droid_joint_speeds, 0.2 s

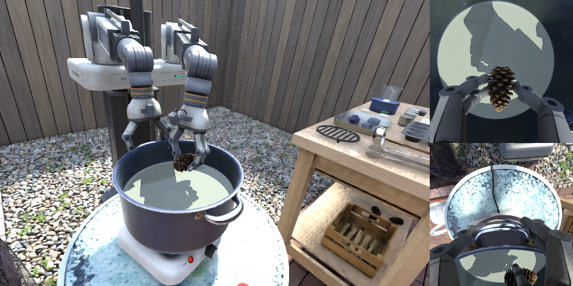R joints 11 82 28 2 -74 -100, 523 -252 924, 14 0 -99, 1 100 0, 78, tips 0 -50 145, 12 40 147, -12 51 147. L joints -30 85 254 9 -74 40, 658 -218 934, 10 -22 -97, -98 -21 -5, 35, tips 0 26 145, 12 -28 147, -12 -25 146. Torso joints 715. Camera 1060 -517 1239, -63 64 -44, 67 73 9

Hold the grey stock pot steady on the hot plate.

[0.00, 0.00, 0.000, 0.00, 0.00, 0.00, 0.50, 0.000, 0.000, 0.000, 0.000, 0.000, 0.000, 0.000, 0.000, 0.000, 0.00, 0.00, 0.000, 0.00, 0.00, 0.00, 0.84, 0.000, 0.000, 0.000, 0.000, 0.000, 0.000, 0.000, 0.000, 0.000, 0.000]
